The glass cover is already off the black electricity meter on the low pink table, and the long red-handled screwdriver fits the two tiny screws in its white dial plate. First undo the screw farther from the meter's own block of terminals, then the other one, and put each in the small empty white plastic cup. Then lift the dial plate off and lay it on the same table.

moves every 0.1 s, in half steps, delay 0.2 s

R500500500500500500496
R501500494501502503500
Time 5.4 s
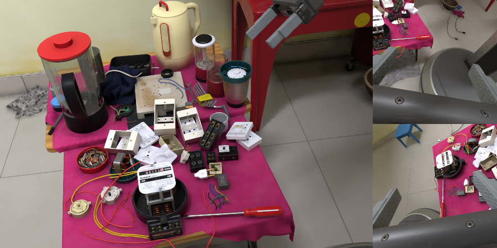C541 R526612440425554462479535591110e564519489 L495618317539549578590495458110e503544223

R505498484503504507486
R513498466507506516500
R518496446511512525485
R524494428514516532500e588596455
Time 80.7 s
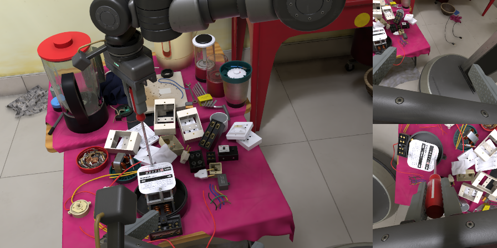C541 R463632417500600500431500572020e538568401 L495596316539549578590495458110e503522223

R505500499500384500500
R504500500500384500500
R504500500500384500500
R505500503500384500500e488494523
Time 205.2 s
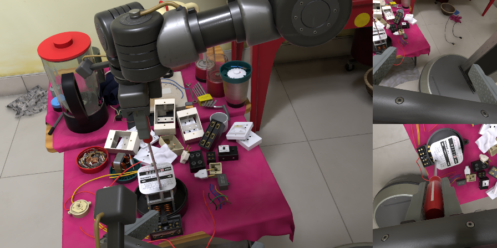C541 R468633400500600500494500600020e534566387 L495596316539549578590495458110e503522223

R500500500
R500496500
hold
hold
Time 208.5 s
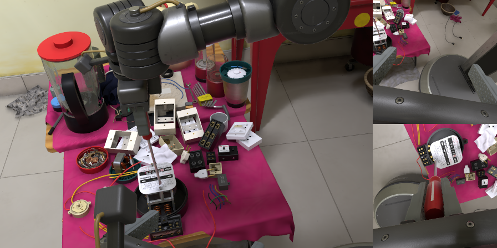C541 R468632400500600500495500600020e534566388 L495596316539549578590495458110e503522223

R502508501
hold
hold
hold
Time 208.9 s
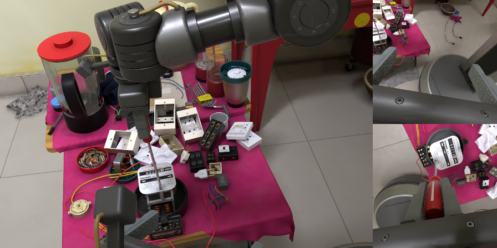C541 R468633400500600500495500600020e534566386 L495596316539549578590495458110e503522223

hold
hold
R500498500
R500496500
R500496500
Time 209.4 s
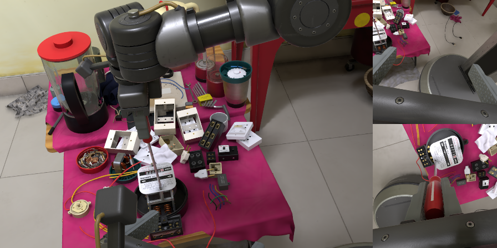C541 R468633400500600500495500600020e534566386 L495596316539549578590495458110e503522223

hold
R502502501
R500506500
hold
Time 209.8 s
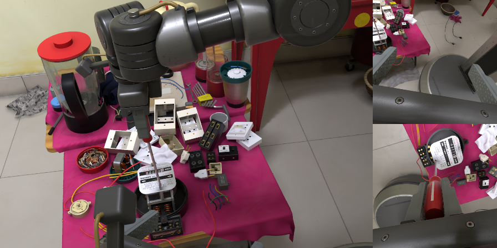C541 R468633400500600500495500600020e534566387 L495596316539549578590495458110e503522223

hold
hold
hold
hold
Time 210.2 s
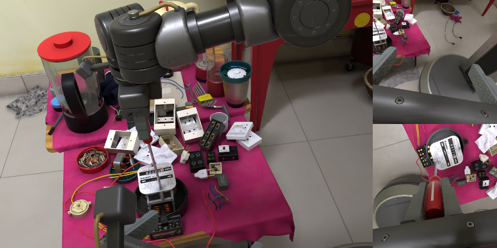C541 R468634400500600500495500600020e534566386 L495596316539549578590495458110e503522223

R502500497500452500500
R502500492500404500500
R505500491500384500500
R507500492500382500500
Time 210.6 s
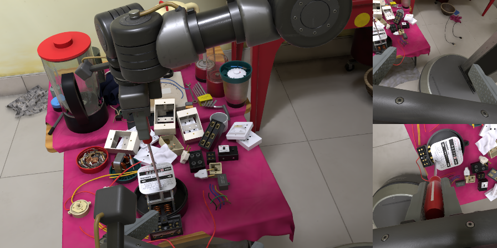C541 R468634400500600500482500598020e535566387 L495596316539549578590495458110e503522223

R508500495498382499500
R509500496498382499500
R511500497498384499500
R512500500500386500500
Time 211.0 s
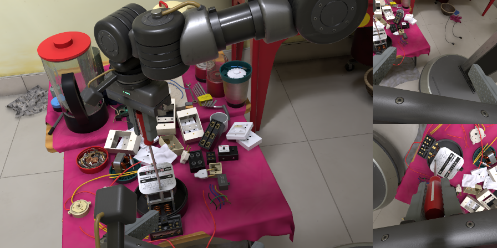C541 R469634398500600500413500550020e542568392 L495596316539549578590495458110e503522223

R510500503500384500500
R509500505500384500500
R507500504500386500500
R508500507500384500500
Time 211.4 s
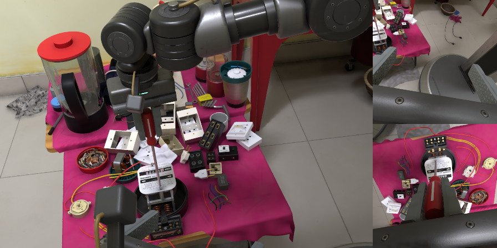C541 R471634398500600500406500465020e547570395 L495596316539549578590495458110e503522223

R507500509500384500500
R504500509500384500500
R499500509500386500500
R497500510500384500500
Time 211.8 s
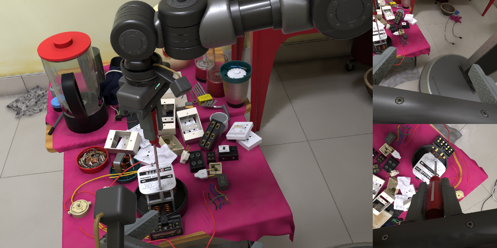C541 R472634399500600500467500406020e550570397 L495596316539549578590495458110e503522223

R497500510500382500500
R495500509500384500500e472494523
R494500506500384500500e466492529
R492500505500384500500e466492529
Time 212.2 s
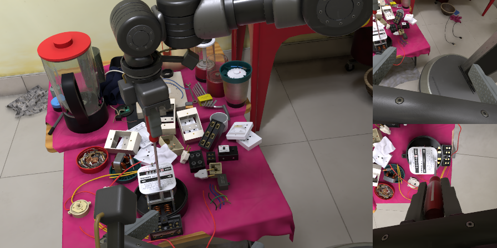C541 R472634401500600500551500414020e548570399 L495596316539549578590495458110e503522223

R491500504500386500500e465492531
R490500501502384501500e463488538
R491500499500384500500e462484545
R489500498500386500500e460480551
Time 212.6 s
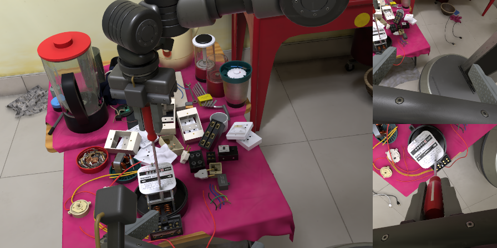C541 R470634402500600500599500483020e540568406 L495596316539549578590495458110e503522223

R490500497500386500500e461476554
R492500493500384500500e464476553
R495500492500384500500e468476546
R498500492500388500500e471476541
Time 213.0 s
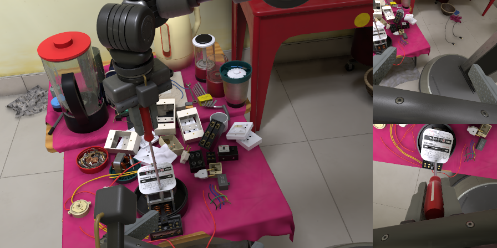C541 R468634402500600500576500565020e532564416 L495596316539549578590495458110e503522223

R499500495500416500500
R500500496500446500500
R499500497500474500500
R500498500
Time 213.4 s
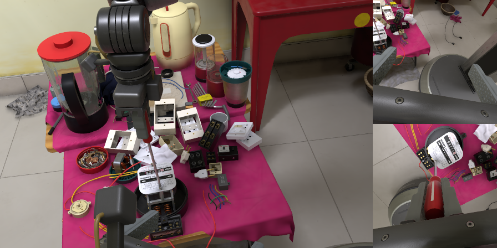C541 R468634400500600500509500600020e526559425 L495596316539549578590495458110e503522223

R500492500
R500488500500508500500
R499486502500546500500
R500488507500588500500e515518467
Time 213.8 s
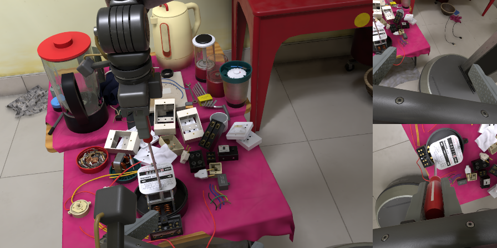C541 R468633400500600500498500600020e525558426 L495596316539549578590495458110e503522223

R502492508500604500500e524526449
R503494507500604500500e534532425
R506494506500604500500e548534405
R511496504503608499500e554530414
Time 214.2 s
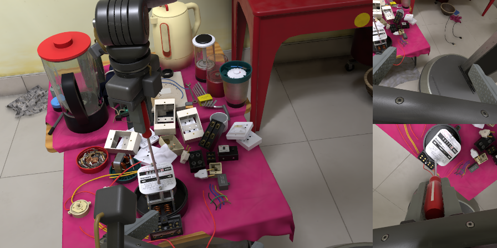C541 R468631401500600499549501587020e527561419 L495596316539549578590495458110e503522223

R514498504503612499500e550522444
R511498504503612499500e543514467
R509500501500610500500
R508500498500612500500
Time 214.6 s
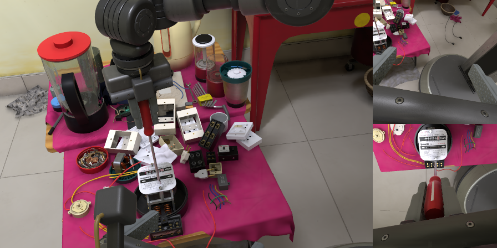C541 R469630402500600500597500524020e537567403 L495596316539549578590495458110e503522223

R508500495502612501500
R509498493502612501500
R507498492500610500500
R505500491500610500500
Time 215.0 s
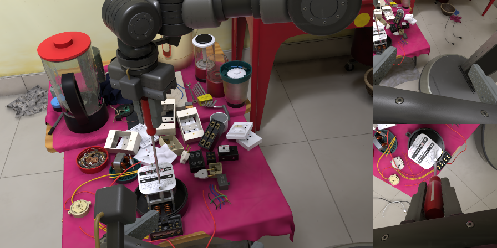C541 R471630402501600500583500444020e545569398 L495596316539549578590495458110e503522223

R501500491500610500500
R501500491500612500500
R499498490502610501500
R498498492502612501500
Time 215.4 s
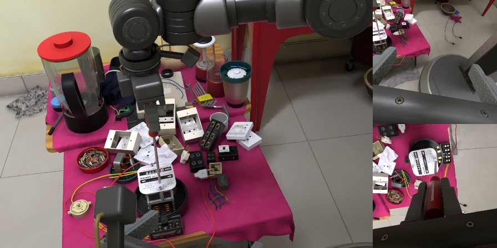C541 R472630400501600500514500401020e549570397 L495596316539549578590495458110e503522223

R495500492500612500500
R492500493499610502500
R491498495500610500500
R492498498500610500500
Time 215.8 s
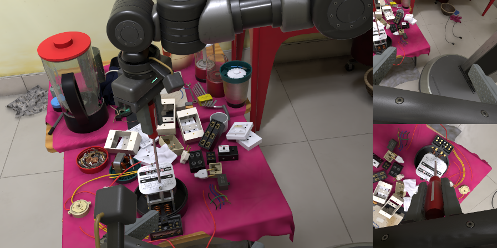C541 R472630399500600500435500424020e549570397 L495596316539549578590495458110e503522223

R491500499500612500500
R490500501502612501500
R492498502502612501500
R493500503500612500500e480496498
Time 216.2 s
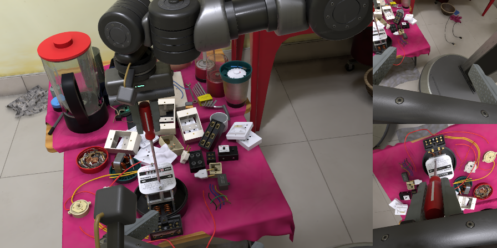C541 R470630398500600500400500496020e546569396 L495596316539549578590495458110e503522223

R492500505500610500500
R493500508500610500500
R496498507500602500500
R499498506500588500500
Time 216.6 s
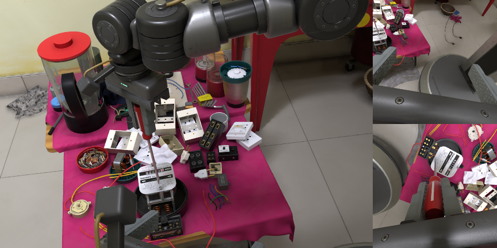C541 R468630398500600500431500572020e542569395 L495596316539549578590495458110e503522223

R499500506500566500500
R500500504501542498500
R501500503501520498500
R499498502500506500500
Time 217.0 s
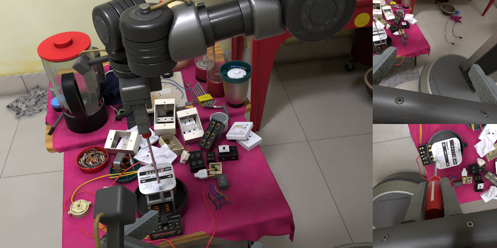C541 R468630400499600500489500599020e537567392 L495596316539549578590495458110e503522223

R500498500
hold
R500500500500500500500
R500506500500510500500
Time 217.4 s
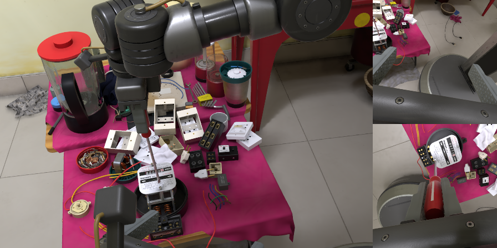C541 R468630400500600500499500600020e536567392 L495596316539549578590495458110e503522223

R500512500500520500500
R500512500500516500500e500498484
R500510500
R502510501
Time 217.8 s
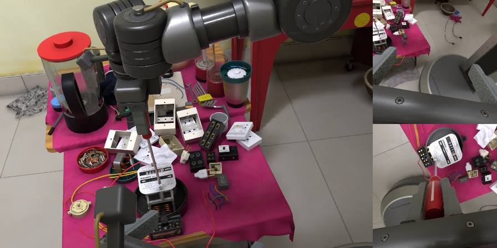C541 R468631400500600500506500600020e535567390 L495596316539549578590495458110e503522223

R500508500
R500504500
hold
hold
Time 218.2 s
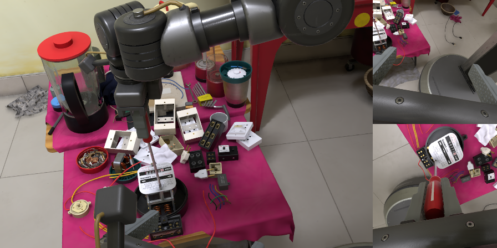C541 R468633400500600500509500600020e535566388 L495596316539549578590495458110e503522223

R502498501
R501496503
hold
R500498500
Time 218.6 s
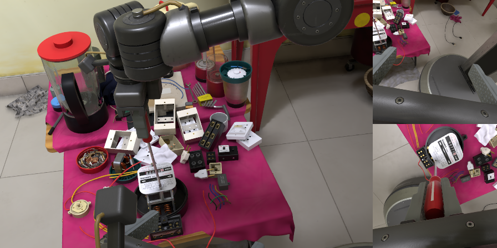C541 R468633400500600500509500600020e535566388 L495596316539549578590495458110e503522223

R500502500
R500506500
hold
hold
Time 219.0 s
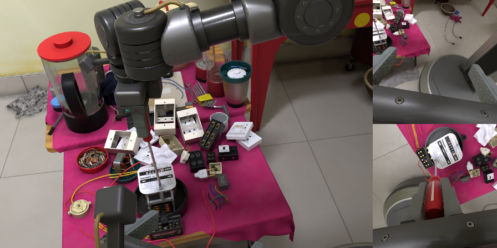C541 R468633401500600500509500600020e535566388 L495596316539549578590495458110e503522223

hold
hold
hold
R501498498
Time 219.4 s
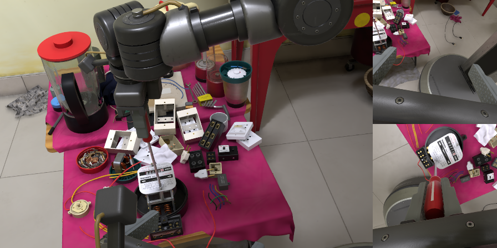C541 R468633401500600500509500600020e535566388 L495596316539549578590495458110e503522223

R501496498
hold
hold
R500502500
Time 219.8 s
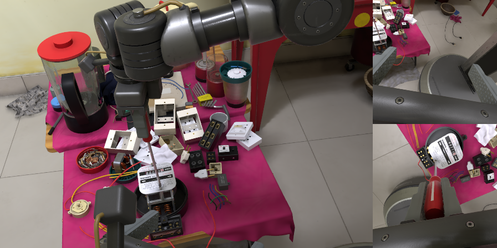C541 R468633400500600500508500600020e535566388 L495596316539549578590495458110e503522223

R500506500
hold
hold
hold
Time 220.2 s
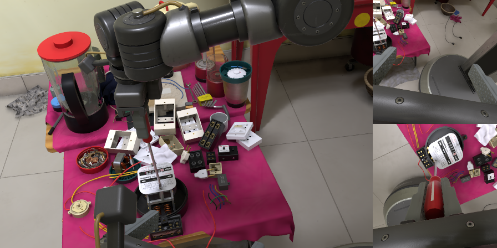C541 R468633400500600500509500600020e535566388 L495596316539549578590495458110e503522223

hold
hold
R500492500
R500484500
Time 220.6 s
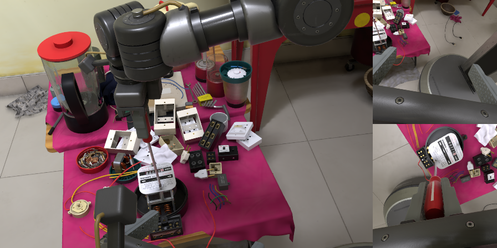C541 R468633400500600500509500600020e535566388 L495596316539549578590495458110e503522223

R500484500
R502488501
R502492501
hold
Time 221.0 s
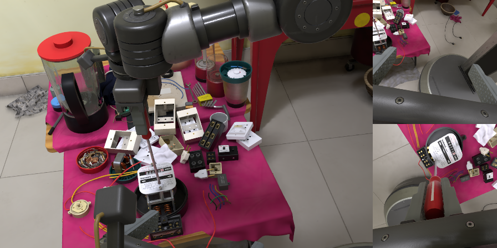C541 R468631400500600500509500600020e535567390 L495596316539549578590495458110e503522223

hold
hold
R498506499
R498512499500498500500
R498512499
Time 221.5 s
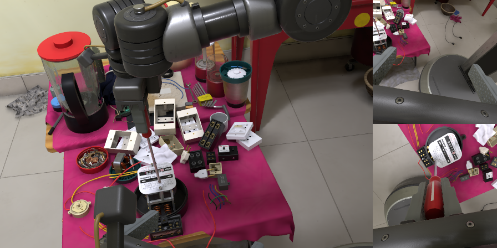C541 R468630400500600500508500600020e535567392 L495596316539549578590495458110e503522223

R500510500500498500500
R500508500
R502508501
hold
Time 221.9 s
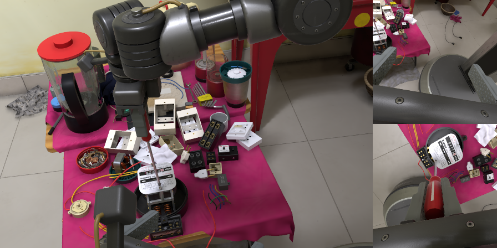C541 R467633400500600500507500600020e535566388 L495596316539549578590495458110e503522223

hold
R500504500
hold
hold
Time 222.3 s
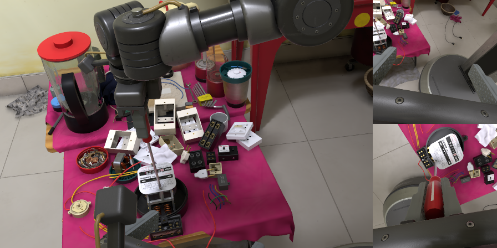C541 R467633400500600500507500600020e535566387 L495596316539549578590495458110e503522223

R502498501
R502494501
hold
R500500500
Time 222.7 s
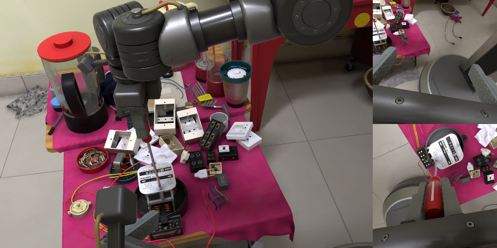C541 R467633400500600500507500600020e535566388 L495596316539549578590495458110e503522223

R500504500
R500506500
R500504500
hold
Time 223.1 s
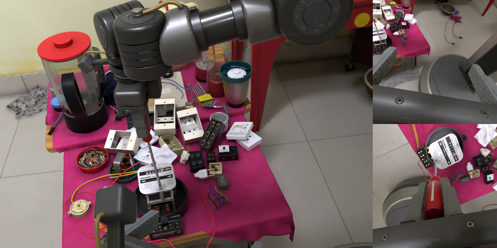C541 R467633400500600500507500600020e535566388 L495596316539549578590495458110e503522223

hold
hold
R502498501
R502496501
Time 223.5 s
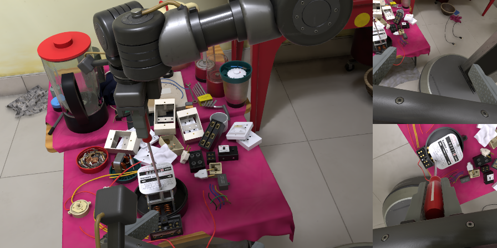C541 R467633400500600500507500600020e534566388 L495596316539549578590495458110e503522223

hold
hold
R500502500
R500506500
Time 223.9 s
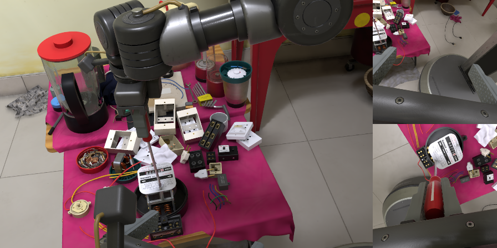C541 R468633400500600500507500600020e535566388 L495596317539549578590495458110e503522223

hold
hold
hold
hold
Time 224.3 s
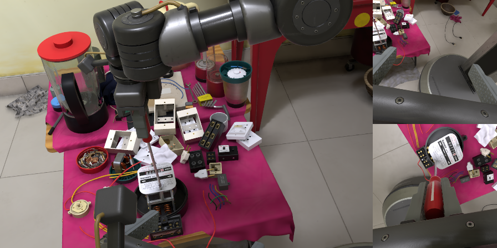C541 R467633400500600500507500600020e535566388 L495596316539549578590495458110e503522223

R500494500
R500484500
R500482500
R502488501
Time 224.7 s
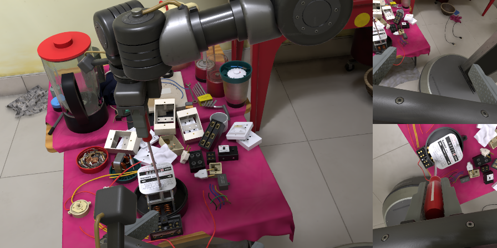C541 R467632400500600500507500600020e535566388 L495596316539549578590495458110e503522223

R502492501
hold
hold
hold
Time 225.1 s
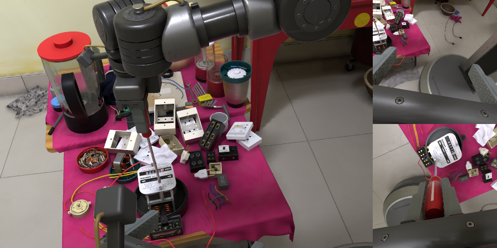C541 R468630401500600500507500600020e535567391 L495596316539549578590495458110e503522223

R498506499500504500500
R500512500500506500500
R501512498
R500510500
R500510500
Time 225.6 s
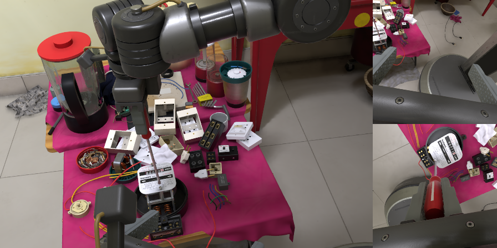C541 R467631400500600500509500600020e534566390 L495596316539549578590495458110e503522223

R501508498
R500504500
hold
hold
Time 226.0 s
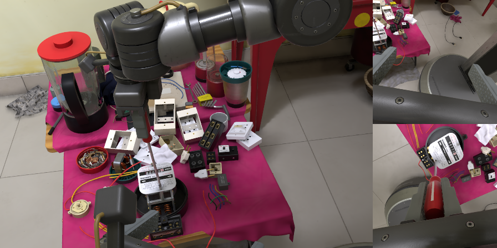C541 R468633400500600500510500600020e534566387 L495596316539549578590495458110e503522223

hold
hold
R502498501
R502494501
R501496503
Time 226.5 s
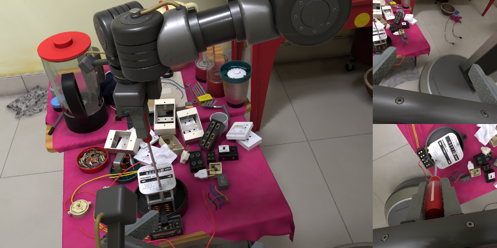C541 R467633400500600500510500600020e534566387 L495596316539549578590495458110e503522223

R501500503500502500500
R500504500
R501506498
hold
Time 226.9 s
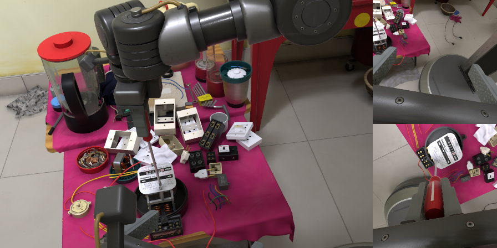C541 R468633401500600500510500599020e535566388 L495596316539549578590495458110e503522223

hold
R500504500
hold
hold
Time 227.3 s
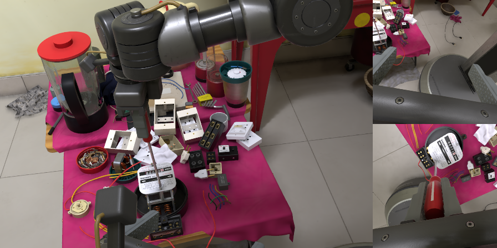C541 R468633400500600500511500599020e534566387 L495596316539549578590495458110e503522223

R500498500
R501496498
hold
hold
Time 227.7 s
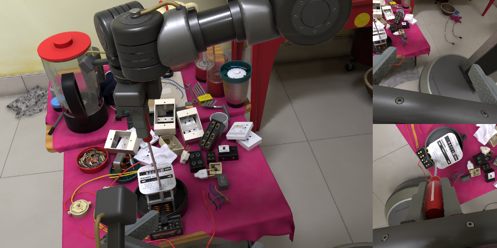C541 R468633400500600500510500599020e534566387 L495596316539549578590495458110e503522223

R499502502
R499506502
hold
hold
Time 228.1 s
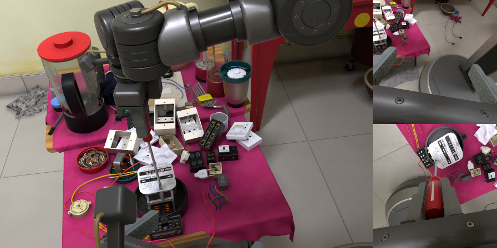C541 R468633400500600500510500599020e534566387 L495596316539549578590495458110e503522223

hold
R500494500
R500484500
R500482500
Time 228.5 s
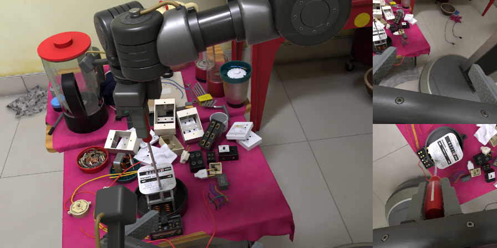C541 R467633400500600500511500599020e534566387 L495596316539549578590495458110e503522223

R501488498
R500492500
R500496500
hold
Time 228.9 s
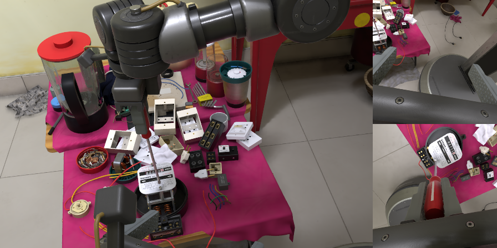C541 R467630400500600500510500599020e534566390 L495596316539549578590495458110e503522223

hold
R500506500
R502512501500502500500
R502512501
